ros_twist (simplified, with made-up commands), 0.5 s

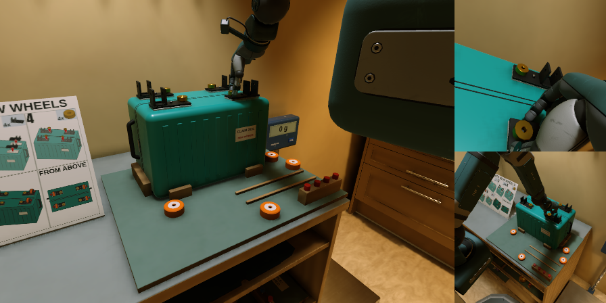R 591 -146 266, 12 18 -98, 83 -56 0, 20, tips 15 22 124, 15 71 125, 6 43 73. Base. Camera 57 334 399, 69 -60 -41, -65 -76 1

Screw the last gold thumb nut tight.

twist: {linear: {x: 0.001, y: 0.002, z: 0.002}, angular: {x: -0.36, y: 0.16, z: 0.54}}
gripper: {position: 0.020}
thumb: {thumb_x: 0.000, thumb_y: 0.000, thumb_z: 0.000}
index: {index_x: 0.000, index_y: 0.000, index_z: 0.000}
middle: {middle_x: 0.000, middle_y: 0.000, middle_z: 0.002}
cmd_vel: {linear: {x: 0.000, y: 0.000}, angular: {z: 0.000}}
